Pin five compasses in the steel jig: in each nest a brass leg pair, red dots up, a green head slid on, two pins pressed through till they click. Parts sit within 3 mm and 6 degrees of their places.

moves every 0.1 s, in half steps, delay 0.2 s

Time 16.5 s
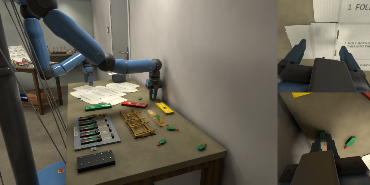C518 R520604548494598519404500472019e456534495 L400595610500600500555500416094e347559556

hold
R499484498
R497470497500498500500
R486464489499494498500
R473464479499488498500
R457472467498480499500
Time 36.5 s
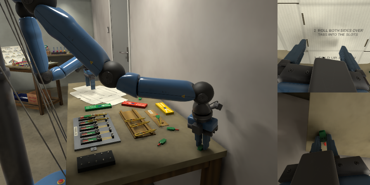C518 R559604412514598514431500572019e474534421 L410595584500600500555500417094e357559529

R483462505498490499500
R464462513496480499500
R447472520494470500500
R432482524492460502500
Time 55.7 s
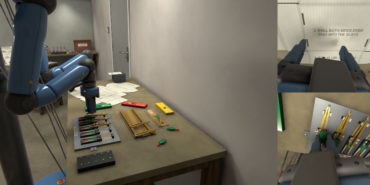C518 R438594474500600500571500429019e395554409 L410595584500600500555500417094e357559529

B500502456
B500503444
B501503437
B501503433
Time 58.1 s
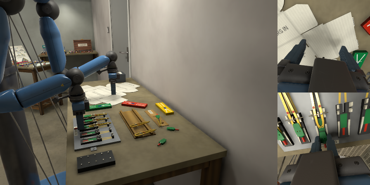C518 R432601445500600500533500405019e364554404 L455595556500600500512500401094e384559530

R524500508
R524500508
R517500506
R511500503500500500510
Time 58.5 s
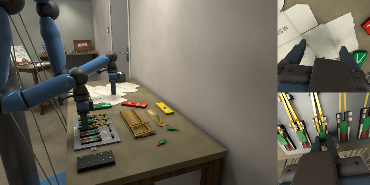C518 R437601447500600500533500405019e369556408 L455595556500600500512500401094e384559530

R506500500500500500509
hold
R500500500
hold
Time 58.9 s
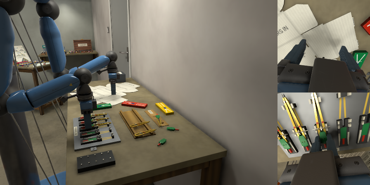C518 R439601447500600500533500405024e371556409 L455595556500600500512500401094e383559530

hold
hold
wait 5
R515482502500498500500
R531468504
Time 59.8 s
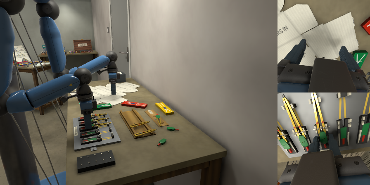C518 R439601447500600500533500405028e371556409 L455595556500600500512500401094e384559530

R549472506500496500500
R565482508500494500500
R577490510500494500500
R586496511500494500500
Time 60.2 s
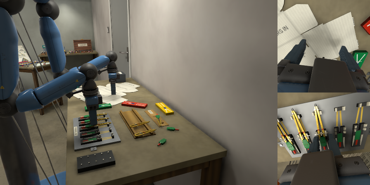C518 R450595449500600501536500407028e380559416 L455595556500600500512500401094e383559530

R589498511499494499500
R590498512499494499500
R590498512500492500500
R589498511500492500500
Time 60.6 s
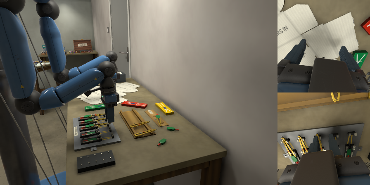C518 R469595451500600500540500408028e398559424 L455595556500600500512500401094e384559530

R590500509499494499500
R589502511499494499500
R575504510501494499500
R559508508501494499500
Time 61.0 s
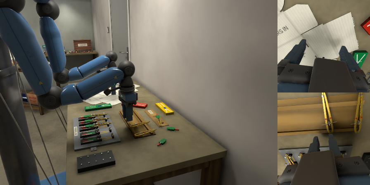C518 R487595453499600499545500410028e412557428 L455595556500600500512500401094e384559530

R541516506
R527518502
R513512502
hold
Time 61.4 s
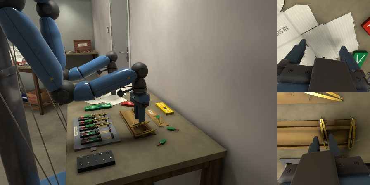C518 R500598455499600500548500412028e425553431 L455595556500600500512500401094e384559530

hold
hold
R499508499
R499516499
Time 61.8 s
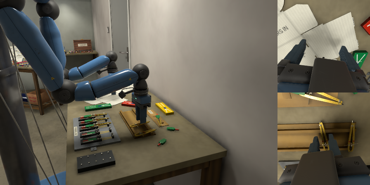C518 R500598455500600500547500412028e425553431 L455595556500600500512500401094e384559530

R500516500
R500512500
hold
hold
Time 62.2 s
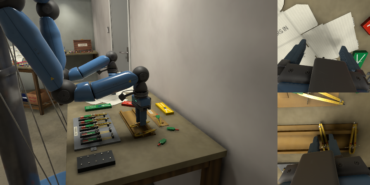C518 R500602455500600500547500412028e424553431 L455595556500600500512500401094e384559530

R500500500500498500482
hold
hold
hold
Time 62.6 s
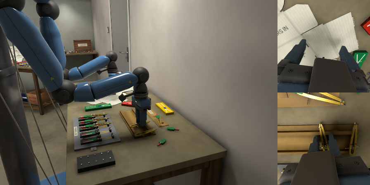C518 R500602455500600500548500412028e424553431 L455595556500600500512500401094e384559530

hold
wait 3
R500490500
R497480500
R483472494500502500500
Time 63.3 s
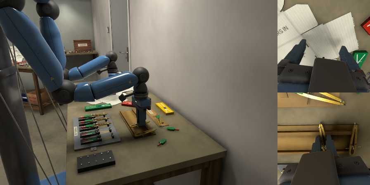C518 R500602455500600500548500412016e424553431 L455595556500600500512500401094e384559530

R468470489500504500500
R451476482500506500500
R434484476500508500500
R421490470500510500500
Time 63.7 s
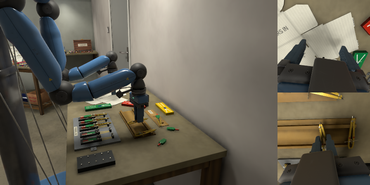C518 R497597454500600500547500412016e422554430 L455595556500600500512500401094e384559530

R411496465500510500500
R407500467499510501500
R408502468499510501500
R422506471500508500500
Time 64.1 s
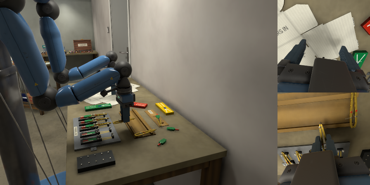C518 R477594446501600500540500408016e401559424 L455595556500600500512500401094e384559530

R439508475501506501500
R457514483500506503500
R472516490499504501500
R486510497
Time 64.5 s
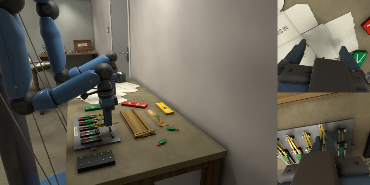C518 R462595441501600500535500406016e388560420 L455595556500600500512500401094e384559530

hold
R500500500
hold
R500502500
R500508500
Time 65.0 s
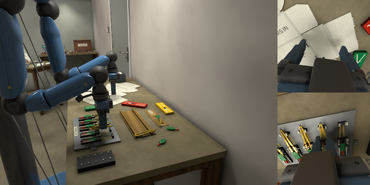C518 R458598440500600500533500406016e384559419 L455595556500600500512500401094e384559530

R499514499
R499514499
R500512500500500500511
hold
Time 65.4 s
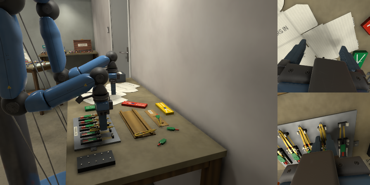C518 R458600439500600500533500406016e383559419 L455595556500600500512500401094e384559530

hold
hold
hold
hold
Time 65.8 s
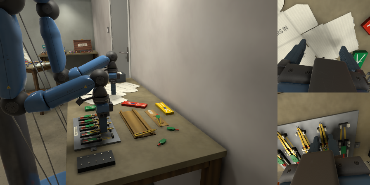C518 R458601439500600500533500406027e383559419 L455595556500600500512500401094e384559530

R514482501500488500500
R531466504500472500503
R548468505500456500500
R559480505500444500500
R573490506500432500500
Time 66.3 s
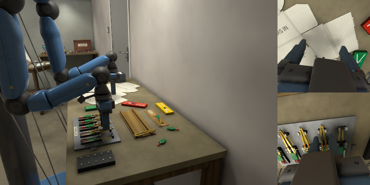C518 R463596440500600500547500412027e390560421 L455595556500600500512500401094e384559530

R583496508500422500500
R586498508500418500500
R586498508500418500500
R586498508501418499500
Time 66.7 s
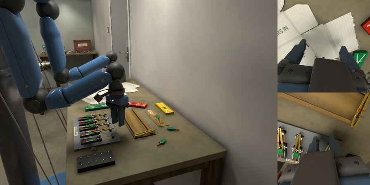C518 R480594441500600500586500449030e408558425 L455595556500600500512500401094e384559530

R586498508501418499500
R586500508499418499500
R586498508499418499500
R586498508500418497500
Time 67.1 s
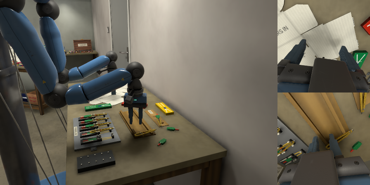C518 R499594443499600500600501509030e425553428 L455595556500600500512500401094e384559530

R586500508501418499500
R586500508500418500500
R583500508500420497500
R572506507500430497500
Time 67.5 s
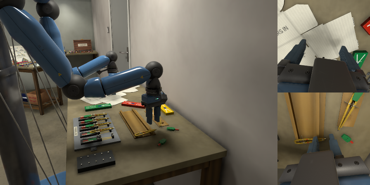C518 R518595445499600500575501566030e443543431 L455595556500600500512500401094e383559530

R556514505501444499500
R539522504501460499500
R527528502500474497500
R513518502499488499500
